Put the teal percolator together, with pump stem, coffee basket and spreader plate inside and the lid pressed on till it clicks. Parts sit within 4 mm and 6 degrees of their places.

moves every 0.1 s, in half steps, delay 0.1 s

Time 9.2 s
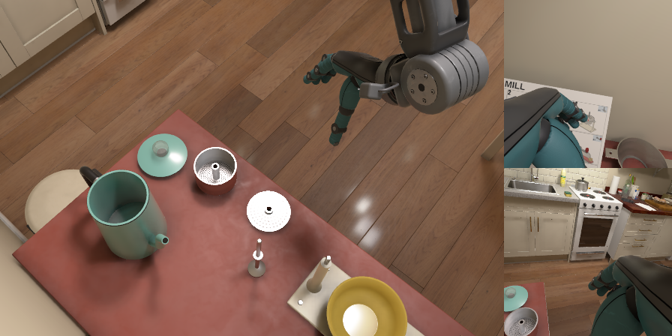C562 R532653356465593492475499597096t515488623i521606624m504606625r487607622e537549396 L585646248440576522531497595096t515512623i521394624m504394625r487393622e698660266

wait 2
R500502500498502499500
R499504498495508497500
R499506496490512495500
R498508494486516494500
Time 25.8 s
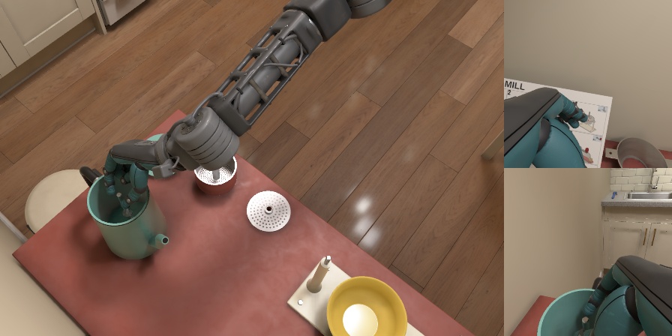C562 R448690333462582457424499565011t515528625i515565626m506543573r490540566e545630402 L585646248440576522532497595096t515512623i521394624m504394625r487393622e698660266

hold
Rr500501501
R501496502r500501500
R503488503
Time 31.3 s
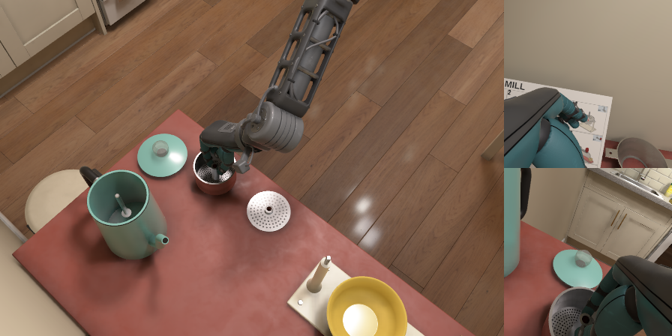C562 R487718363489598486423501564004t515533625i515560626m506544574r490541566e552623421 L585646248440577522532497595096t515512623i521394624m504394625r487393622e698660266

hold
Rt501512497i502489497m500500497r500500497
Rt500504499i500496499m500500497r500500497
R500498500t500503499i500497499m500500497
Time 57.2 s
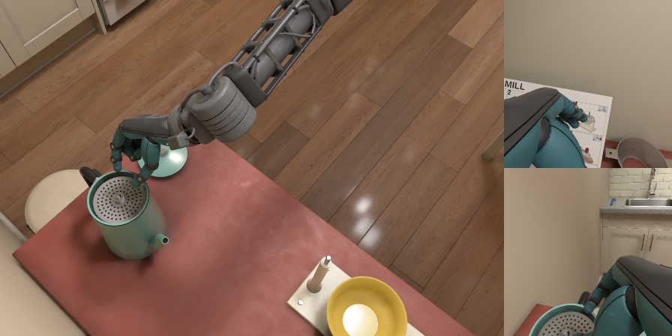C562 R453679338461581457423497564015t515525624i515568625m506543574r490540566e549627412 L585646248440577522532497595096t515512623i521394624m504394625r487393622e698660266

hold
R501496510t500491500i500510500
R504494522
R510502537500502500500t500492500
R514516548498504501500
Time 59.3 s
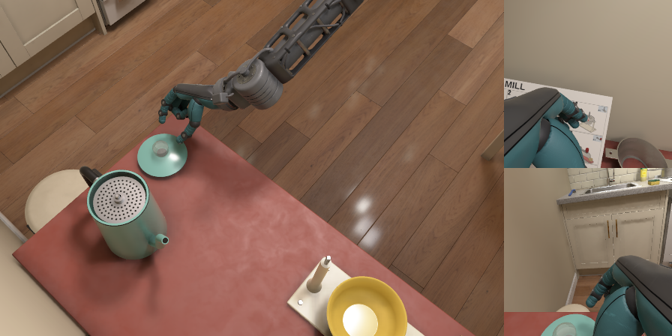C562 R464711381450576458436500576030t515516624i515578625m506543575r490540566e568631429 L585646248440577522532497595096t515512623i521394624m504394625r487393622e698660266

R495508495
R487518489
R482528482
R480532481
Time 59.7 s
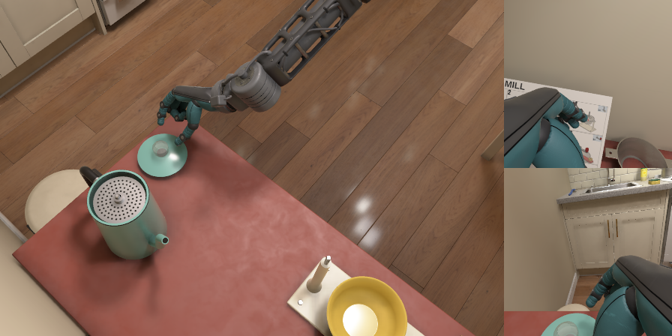C562 R462713380450576458436500576030t515516624i515578625m506543575r490540566e567633427 L585646248440577522532497595096t515512623i521394624m504394625r487393622e698660266

R480530481
R483526484
R487520489
R492514494
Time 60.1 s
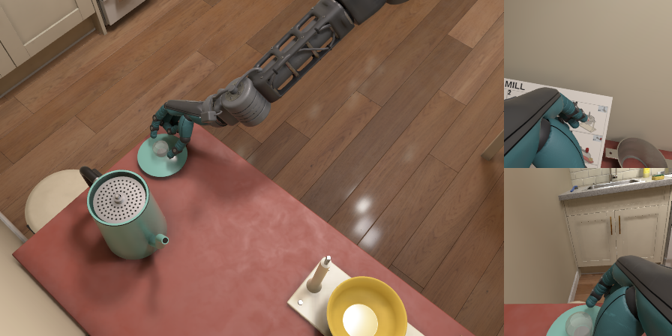C562 R458718377450575458436500576030t515516624i515578625m506543575r490540566e565639419 L585646248440577522531497595096t515512623i521394624m504394625r487393622e698660266

hold
hold
R500500500
hold
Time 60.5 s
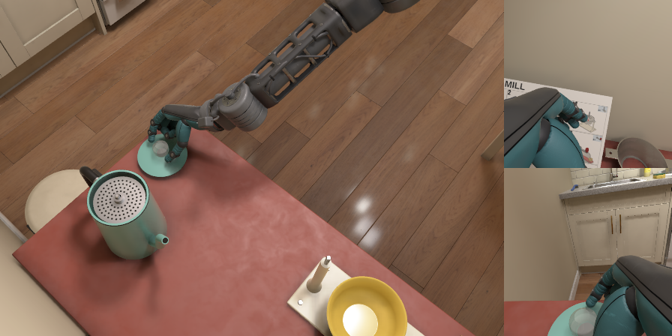C562 R457721376450576458435500576030t515516624i515578625m506543575r490540566e565641416 L585646248440577522532497595096t515512623i521394624m504394625r487393622e698660266

Rt500506500i500495500
hold
Ri500495500
Rt500504500i500495500
Rt500504500i500495500
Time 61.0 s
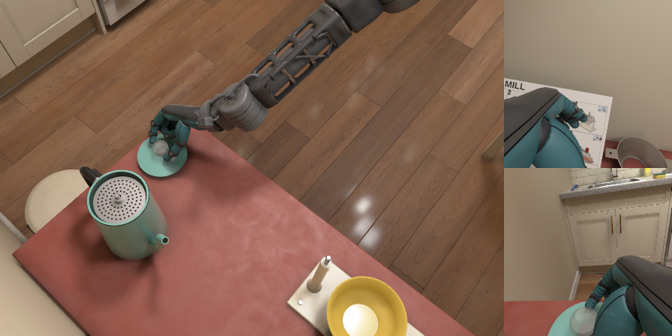C562 R457721376450576458436500576022t515521624i515573625m506543575r490540566e565641416 L585646248440577522532497595096t515512623i521394624m504394625r487393622e698660266

Rt500504500i500495500
Rt500504500i500495500
Rt500503499i500497499
Rt500509498i501491498m500500498r500500498
Rt501516496i502485496m500500497r500500497
Rt501517495i502483495m500500497
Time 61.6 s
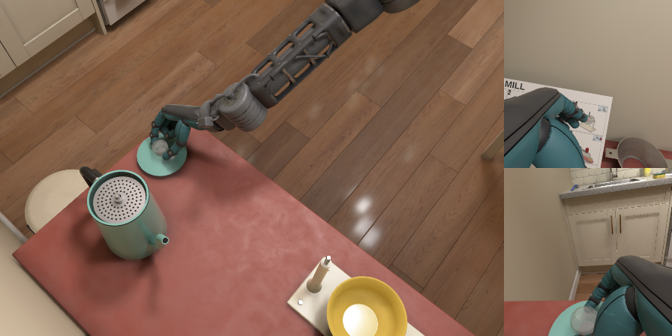C562 R457721376450576458436500576017t515524624i515568625m506543574r490541565e565641416 L585646248440577522532497595096t515512623i521394624m504394625r487393622e698660266

Rt501518496i502483495m500500497r500500497
R500498500m500500497r500500497
R500490500m500500497
R500478500m500500497r500500497e494484516
R498458499e491472526
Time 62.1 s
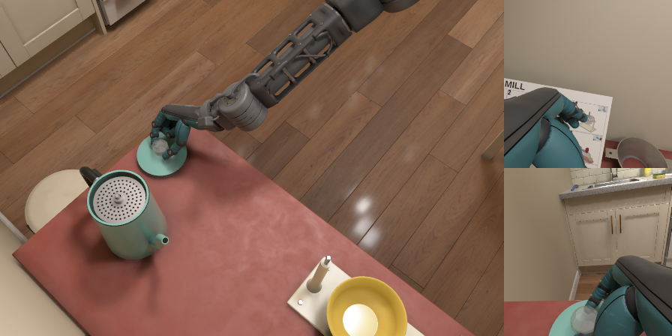C562 R457720375450576458436500576016t515525624i515568625m506543569r490541561e565640417 L585646248440577522532497595096t515512623i521394624m504394625r487393622e698660266

R497440497m500500497r500501497e490464532
R498422492e488454537
R496408487m500500497r500501498e484448538
R493398477e480446531
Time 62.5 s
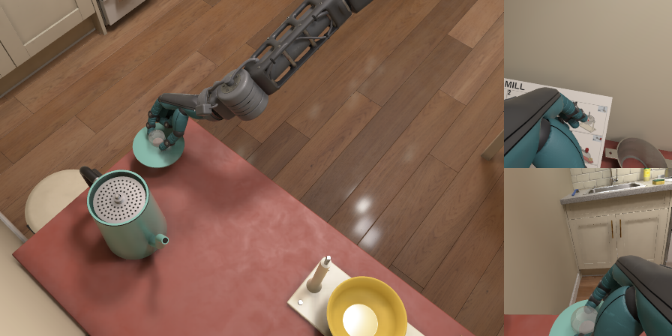C562 R457708375450576458436500577016t515525624i515568625m506543566r490541557e563633423 L585646248440576522532497595096t515512623i521394624m504394625r487393622e698660266

R491394469e477446521
R490396457t502517495m500501499r500501499e474454510
R487402448e470464498
R484412436e466476483
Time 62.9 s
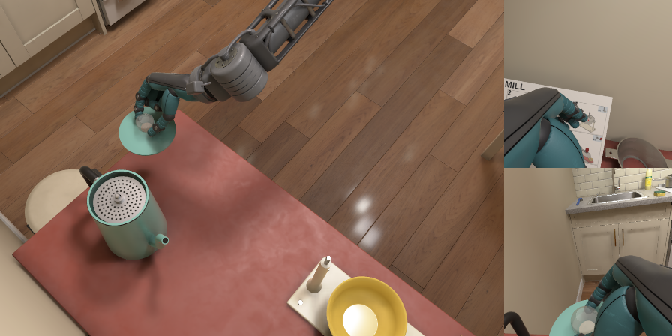C562 R455685368450576458436500577016t515525624i515568625m506544564r490542556e558622428 L585646248440576522532497595096t515512623i521394624m504394625r487393622e698660266

R481422426e462486467
R480440414e463508450
R478460409e467528435
R479484412
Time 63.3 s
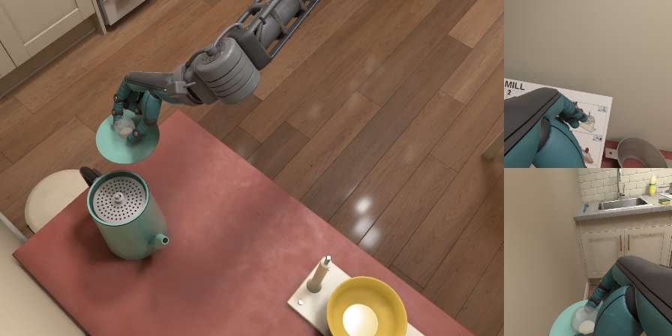C562 R451669353450576458436500577016t515525624i515568625m506544563r490543555e550619421 L585646248440577522531497595096t515512623i521394624m504394625r487393622e698660266

R482506422498500501500
R487524441
R493534460
R496530480
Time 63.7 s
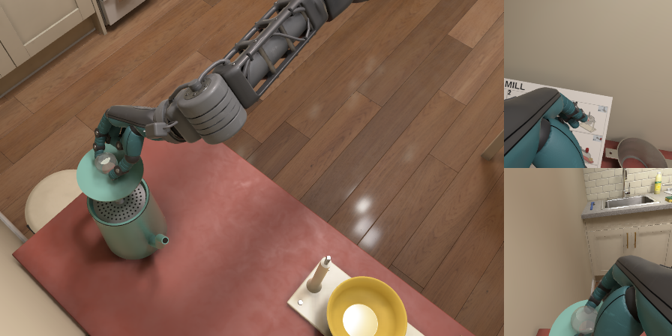C562 R447669336450575458436500577016t515525624i515568625m506544563r490543555e546628406 L585646248440577522531497595096t515512623i521394624m504394625r487393622e698660266

R500524492
R499512498
hold
hold
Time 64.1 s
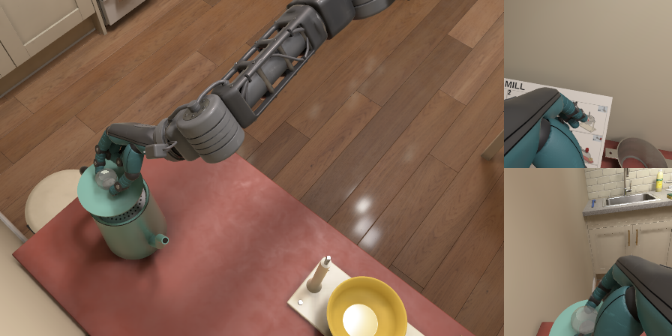C562 R446674333450575458436500577016t515525624i515568625m506544563r490543555e547632402 L585646248440577522532497595096t515512623i521394624m504394625r487393622e698660266

R502504499
R505508496499500498500
R507512496499500496500
R505510496499500496500
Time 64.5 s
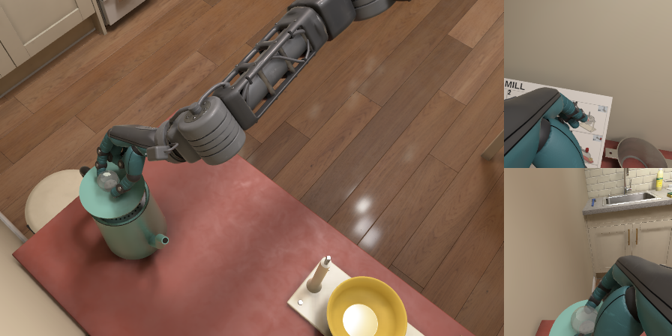C562 R447675333450575457436501577016t515525624i515568625m506544563r490543555e547632402 L585646248440577522532497595096t515512623i521394624m504394625r487393622e698660266

R504512499
R502516499
R502518499
R500516500
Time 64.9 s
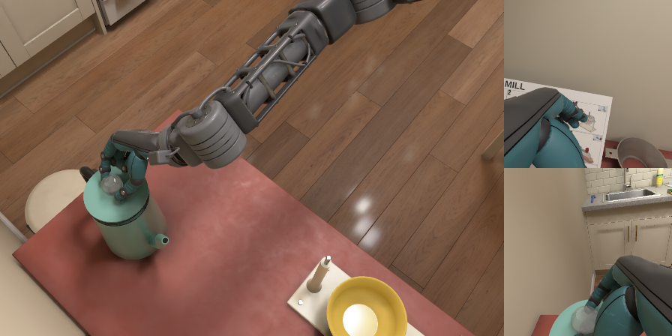C562 R448679332451576457436502577016t515525624i515568625m506544563r490543555e547633401 L585646248440577522532497595096t515512623i521394624m504394625r487393622e698660266

R500516500e500498500
R500516500
R498512501
R500514500
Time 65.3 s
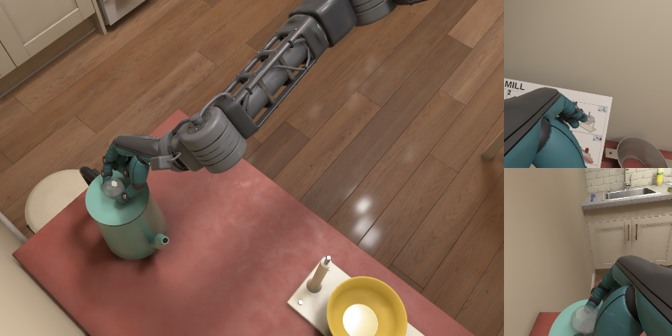C562 R448682332451576457436502577016t516525624i515567625m506544563r490543555e548633401 L585646248440576522532497595096t515512623i521394624m504394625r487393622e698660266

R500514500
R502516499
hold
hold
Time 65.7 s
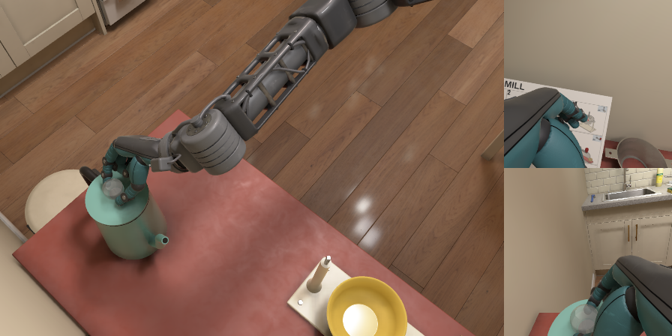C562 R447682332450576457436501577015t516525624i516566624m506544563r490543555e548634400 L585646248440576522532497595096t515512623i521394624m504394625r487393622e698660266

R504508499
R504502499
R502496499
R502494499
R500494500
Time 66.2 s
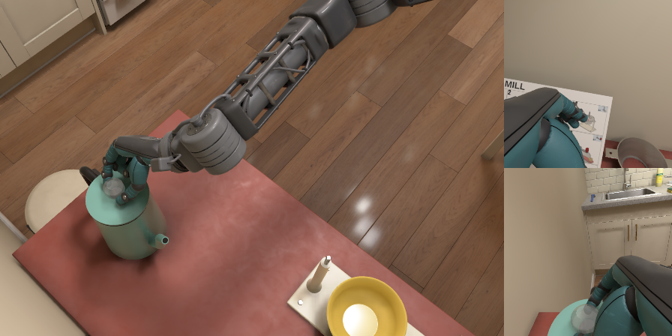C562 R448682332451576457436502577015t515525624i515566625m506544563r490543555e548634400 L585646248440577522531497595096t515512623i521394624m504394625r487393622e698660266

hold
hold
R500498500
hold
R500492500
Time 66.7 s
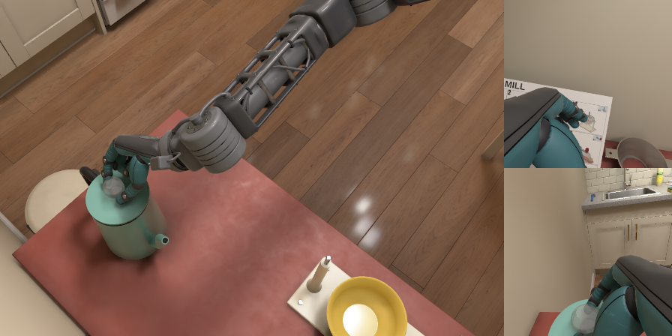C562 R448681332451576457436502577015t515526624i515566625m506544563r490543555e548634401 L585646248440577522532497595096t515512623i521394624m504394625r487393622e698660266

R500486500
R500482500
R498482501
R497482503
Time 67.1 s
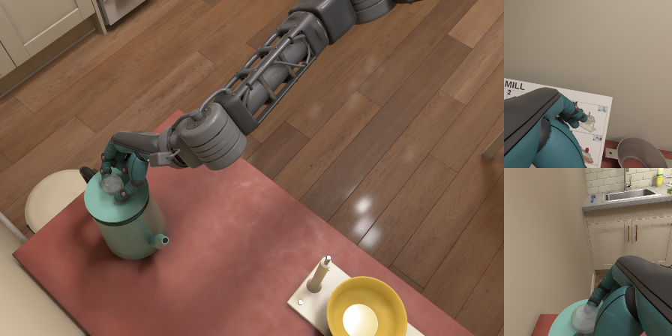C562 R448678332451576457436502577015t515526624i515566625m506544563r490543555e547633401 L585646248440577522532497595096t515512623i521394624m504394625r487393622e698660266

R493480504
R492484502
R494488502
R496494501
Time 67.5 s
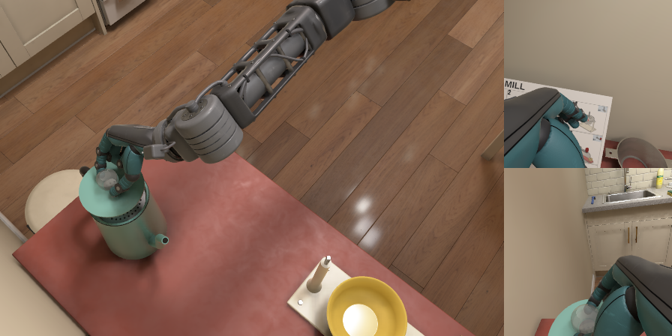C562 R447675333451576457436502577015t515526624i515566625m506544563r490543555e547632402 L585646248440577522532497595096t515512623i521394624m504394625r487393622e698660266

hold
hold
hold
R504504499
R507508496
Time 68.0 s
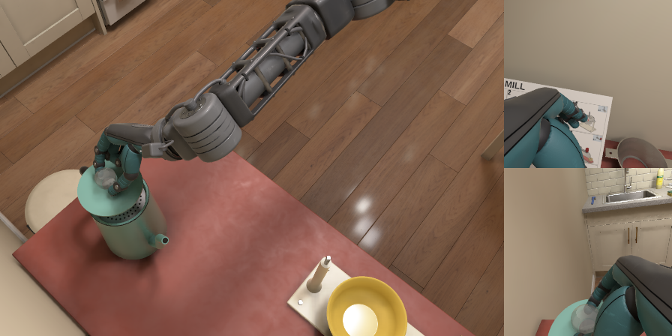C562 R446675333451576457436502577015t515526624i515566625m506544563r490543555e546631402 L585646248440577522532497595096t515512623i521394624m504394625r487393622e698660266

R509512495502500499500
R507512496
R503514497
R501516498
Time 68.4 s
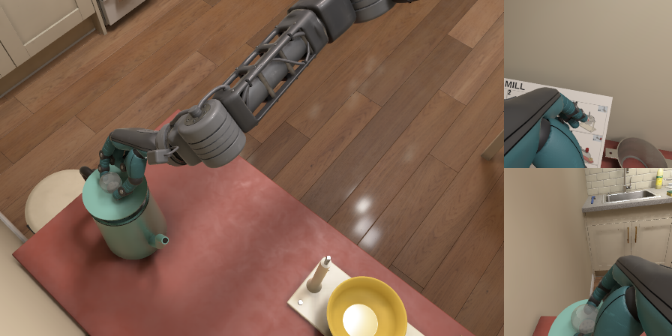C562 R448677332451576458436502577015t515526624i515566625m506544563r490543555e547632401 L585646248440577522532497595096t515512623i521394624m504394625r487393622e698660266

R500514500
R500514500
R500516500
R500516500e498498499
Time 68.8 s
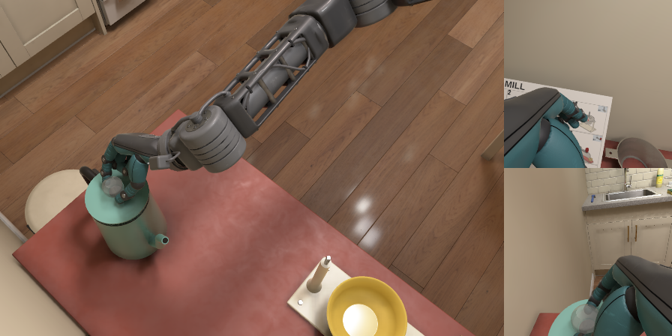C562 R448681332452577458436502577015t515526624i515566625m506544563r490543555e548634400 L585646248440577522532497595096t515512623i521394624m504394625r487393622e698660266

R500514500e498498499
R500514500
R502516499
R502518499
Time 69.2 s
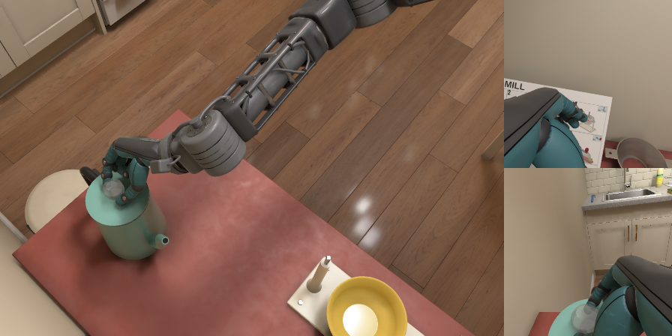C562 R448682332451576458436501577015t515526624i515566625m506544563r490543555e548634400 L585646248440576522532497595096t515512623i521394624m504394625r487393622e698660266

R502522499
R504522499
R504522499501500496500
hold
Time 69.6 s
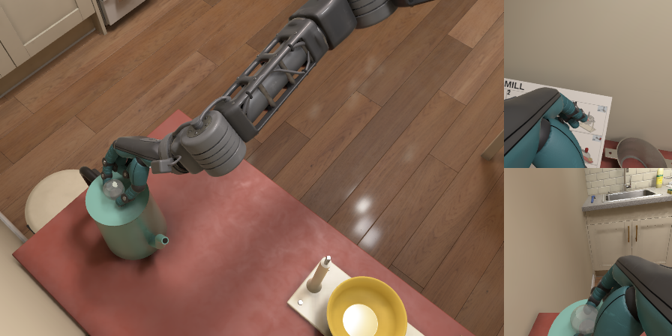C562 R447683332450576458436501577015t515525624i516566624m506544563r490543555e548634400 L585646248440576522532497595096t515512623i521394624m504394625r487393622e698660266

hold
R504514499
R504504499
R504498499
R502492499
